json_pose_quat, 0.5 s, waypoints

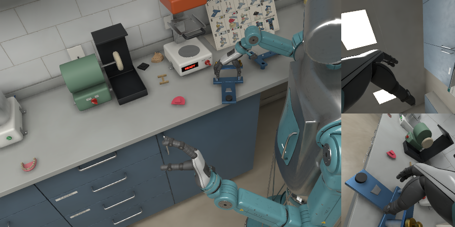R 321 -441 994, 0 0 -100, 100 2 0, 84, tips 15 -3 124, 23 96 126, 7 96 126. L 497 217 1238, 97 -6 22, 23 9 -97, 96, tips 15 12 123, 21 -106 124, 4 -106 125. Base. Camera 328 694 1899, 19 -68 -71, -98 -13 -14
{"right": {"position": [0.321, -0.441, 0.994], "rotation": [0.000, -0.699, -0.715, -0.002], "gripper": 0.084, "thumb": [0.015, -0.003, 0.124], "index": [0.023, 0.096, 0.126], "middle": [0.007, 0.096, 0.126]}, "left": {"position": [0.497, 0.217, 1.238], "rotation": [0.564, -0.402, 0.476, -0.542], "gripper": 0.096, "thumb": [0.015, 0.012, 0.123], "index": [0.021, -0.106, 0.124], "middle": [0.004, -0.106, 0.125]}, "base": [0.000, 0.000, 0.000]}

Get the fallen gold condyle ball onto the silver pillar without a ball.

{"right": {"position": [0.321, -0.440, 0.917], "rotation": [0.002, -0.702, -0.712, 0.003]}, "left": {"position": [0.498, 0.217, 1.237]}}
